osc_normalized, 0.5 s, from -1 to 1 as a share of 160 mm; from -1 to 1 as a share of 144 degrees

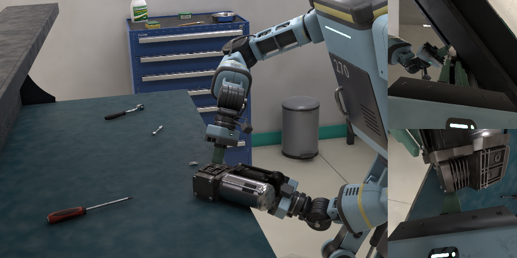R 472 -53 38, 31 29 -91, 62 66 42, 0. L 380 -1 7, 83 -41 37, 54 74 -39, 14. Base. Camera 712 1391 697, -12 -93 -34, -99 15 -5

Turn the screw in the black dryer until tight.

[0.000, 0.000, 0.000, 0.000, 0.000, 0.000, 1.00, -0.004, -0.009, 0.008, -0.144, 0.072, -0.065, 1.00, 0.000, 0.000, 0.000]
